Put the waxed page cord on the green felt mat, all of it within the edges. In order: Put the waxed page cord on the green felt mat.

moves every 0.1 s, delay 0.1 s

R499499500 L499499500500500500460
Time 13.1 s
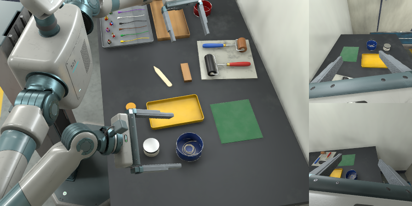C555 R509709362583549526513529405128e392700290 L528737488526549417406494467128e477765593

L497500493502500501460
L494503481505500504460
L491506465509501507464
L489508453512501509500
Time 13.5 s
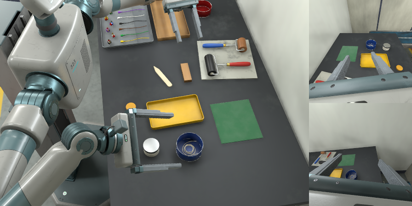C555 R509708362583549526513529405128e392700290 L526738483523554419406491467051e484762590

L488510445514501510500
L487511443515500511500
R498499501 L487512443515500511500
L488513444515500511500
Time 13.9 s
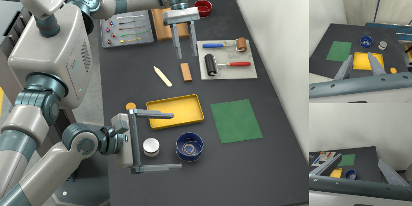C555 R509709362583549526513529405128e392700290 L523742465515568429407485466051e501757576

L489515444516500510500e546483421
L491516444516500510500e538480424
L493518444516499509500e531473433
L496520446516498508500e525467439
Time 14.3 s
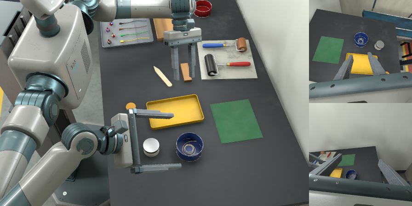C555 R509709362583549526513529405128e392700290 L520748444505582444410480462051e519750549

L499524449517497506500e521463443
L502528451517496504500e515471439
L506531453517495503500e511470441
L508535455517495502500e506475439
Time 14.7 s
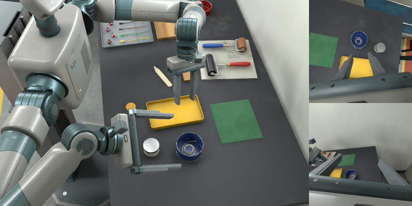C555 R509709362583549526513529405128e392700290 L521759423499594466413482454051e528735521

L510538458517495501500e502481440
L509540460517495500500e497489436
L508540465516495500500e495485442
L506537471514495499500e493488450
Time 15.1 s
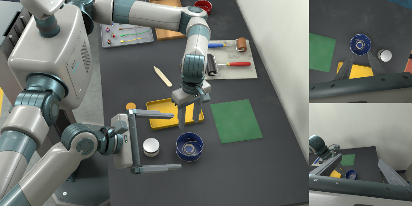C555 R509709362583549526513529405128e392700290 L524771410499599485416491446051e529730504

L504532480511496499500
L502525486508497499500
L501517493505498499500
L500508497
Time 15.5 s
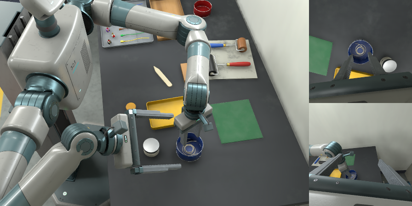C555 R509709362583549526513529405128e392699290 L526782402500600499419499442051e527727488

hold
hold
hold
hold
hold
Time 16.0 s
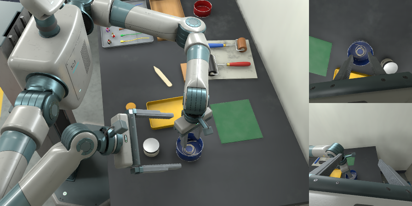C555 R509709362583549526513529405128e392700290 L526784402500600500419500441051e526727486

L498498502
hold
hold
hold
L499501501
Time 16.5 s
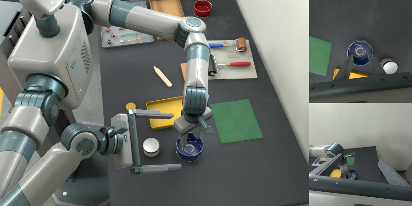C555 R509709362583549526513529405128e392700290 L525784402500600500419500441051e526727486

L500511501500502500500
L500522501500504500500
L500532501500504501500
L500535501499504500500
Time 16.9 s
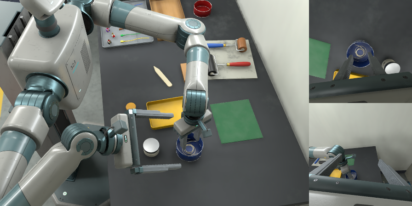C555 R509709362583549527513529405128e392700290 L526790402500600500417500444051e526731486

L500531501
L499524501
L499515501500500500500
L499510501
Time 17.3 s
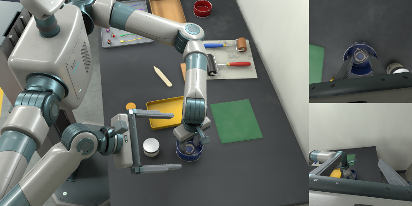C555 R509709362583549526513529405128e392700290 L526799402500600500416500446051e525736487

L499505501
hold
hold
L499501501500500500460
L499501501500500500460
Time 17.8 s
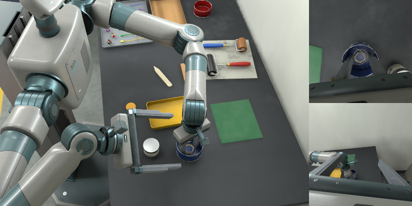C555 R509709362583549527513529405128e392700290 L526801402500600500416500446051e525737487

L499501502500500500490
L500501501500500500494
L500501502500500500490
L499501502500500500490
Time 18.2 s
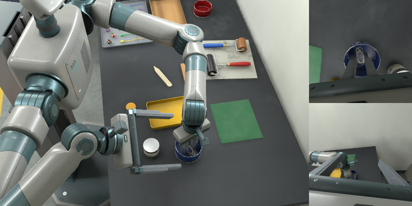C555 R509709362583549527513529405128e392700290 L526801402500600500416500446009e525737487

L499501501500500500494
L499501501500500500492
L499501501500500500495
hold
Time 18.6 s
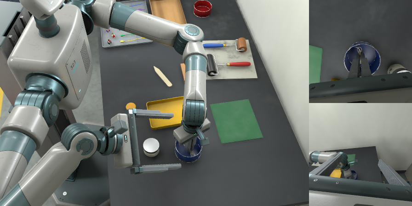C555 R509709362583549526513529405128e392700290 L526801402500600500416500446007e525737487

hold
hold
L499499501
L499491501
L499479501
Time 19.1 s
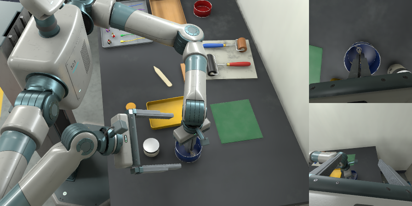C555 R509709362583549527513529405128e392700290 L526801402500600500416500446004e525737487

L500461501
L500449502
L505442505
L509444508e504461504
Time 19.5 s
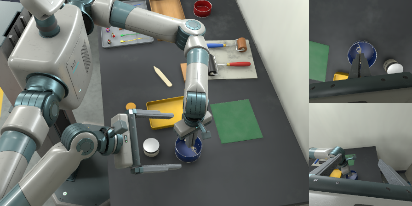C555 R509709362583549526513529405128e392700290 L526785402500600500416500446004e526728487

L512454510e504461506
L512467510e502470506
L508481507e501482505
hold
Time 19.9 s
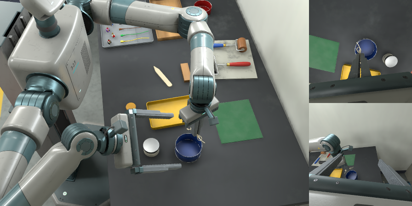C555 R509709362583549526513529405128e392700290 L530772405500600500416500446004e527718489

hold
hold
L499499501
hold
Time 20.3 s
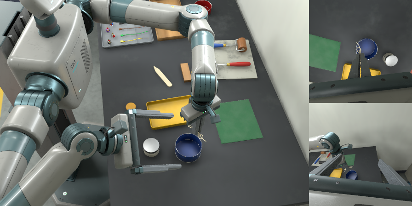C555 R509709362583549527513529405128e392700290 L531772405500600500416500446004e527716490

hold
hold
hold
hold
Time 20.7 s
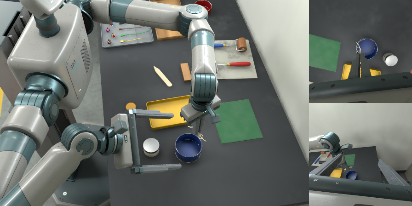C555 R509709362583549527513529405128e392700290 L531771405500600500416500446004e527716490

L501499502
L510497508498497497500
L522496515496494494500
L535494524494490491500
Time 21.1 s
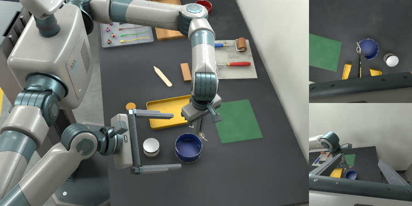C555 R509709362583549527513529405128e392700290 L533771406502600499417501444004e527715490

L544494529493488489500
L549495532491486488500
L550497532491486488500
L550500532490486488500
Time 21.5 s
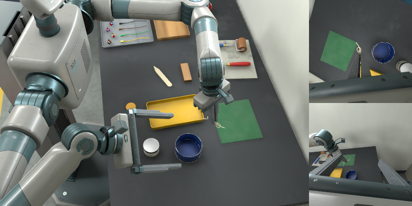C555 R509709362583549527513529405128e392700290 L551769418518598490428506431004e530715508

L550504532490486488500
L547514531489486488500
L543523528488487488500
L534536521488487488500
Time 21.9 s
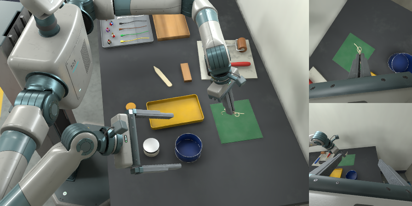C555 R509709362583549527513529405128e392700290 L566773427531593484440506420004e530718520

L524544514488488489500
L512546507490491492500
L505542503493494495500
L501534501496497497500
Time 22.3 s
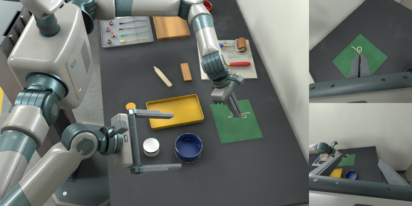C555 R509709362583549527513529405128e392700290 L574788432545586477452501412004e528731531

L500527501
L500519501
L499512501
L499505501
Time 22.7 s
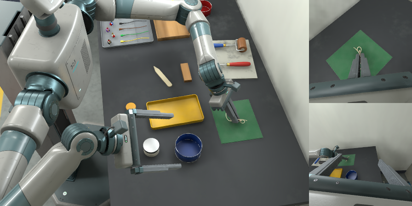C555 R509709362583549527513529405128e392700290 L575798432547585476454500411004e526739532

hold
hold
L499499501500499500540
L499499501500499500540
L499499501500500500540
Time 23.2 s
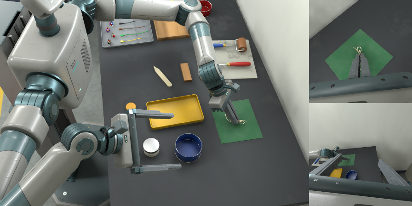C555 R509709362583549527513529405128e392700290 L575798432547585476454500411009e526740532

L500499501500500500540
L500499501500500500530
hold
L499498501
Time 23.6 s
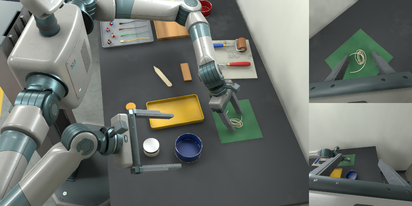C555 R509709362583549526513529405128e392700290 L575799432547585476454500411080e526740532

L496492503
L492483505
L488468507
L484456509
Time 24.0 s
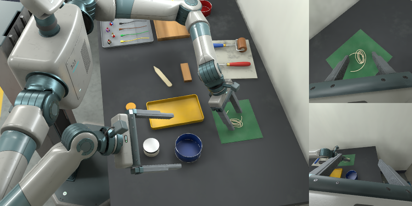C555 R509709362583549527513529405128e392700290 L574796432547585476454500411080e526739532

L482448510e503471510
L482447510e503468509
L485454509e502472507
L488464506e502477502
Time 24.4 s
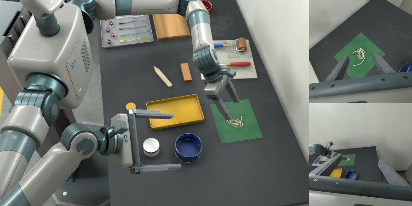C555 R509709362583549527513529405128e392700290 L568780435547585476454500411080e527730536

L493478504e501487501
hold
L499496502
hold
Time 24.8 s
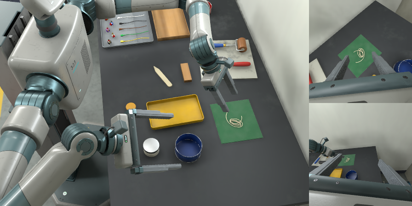C555 R509708362583549526513529405128e392700290 L565770437547585476454500411080e527724537

hold
L499499501
hold
hold
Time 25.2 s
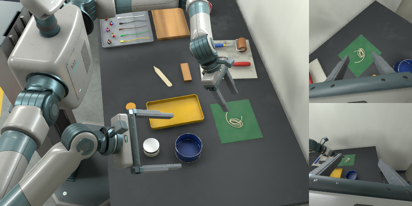C555 R509709362583549526513529405128e392700290 L565770437547585476454500411080e527724537

hold
hold
hold
hold
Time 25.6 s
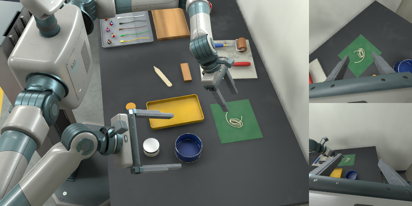C555 R509709362583549527513529405128e392700290 L565770437547585476454500411080e527724537

done
